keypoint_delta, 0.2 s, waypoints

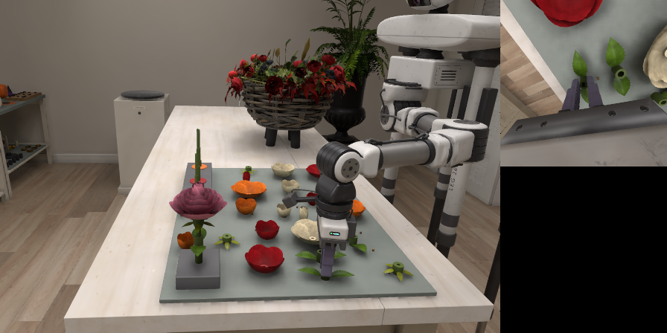R 170 442 660, 0 100 0, 11 0 99, 16. Base. Camera 1381, 1 33 94, 100 -4 0

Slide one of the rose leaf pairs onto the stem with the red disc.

R500486501500500505499500497 B500500500
